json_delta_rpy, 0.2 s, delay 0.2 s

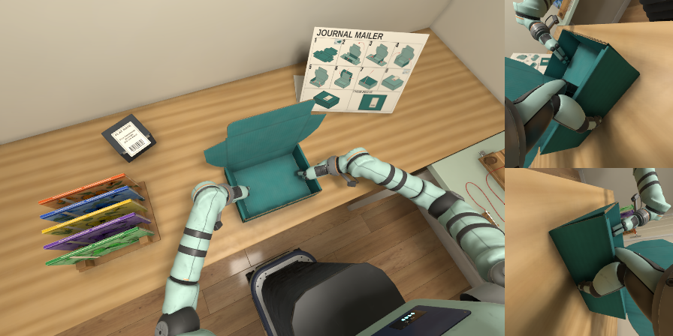R 506 -122 20, 46 1 -89, 4 100 3, 3, tips 12 29 104, 18 44 105, 5 45 105. L 519 138 22, 21 3 -98, 5 100 4, 24, tips 13 -24 104, 18 -60 105, 3 -60 105. Base. Camera 345 229 774, 30 -22 -93, -41 -91 9

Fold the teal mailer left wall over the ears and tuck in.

{"right": {"grip": 0.00}, "left": {"position": {"x": -0.5, "y": -1.5, "z": -0.3}, "rotation": {"roll": 1.1, "pitch": -0.6, "yaw": 0.3}, "grip": 0.11, "thumb": {"thumb_x": 0.7, "thumb_y": -3.4, "thumb_z": -1.8}, "index": {"index_x": -0.4, "index_y": 1.4, "index_z": -0.2}}}
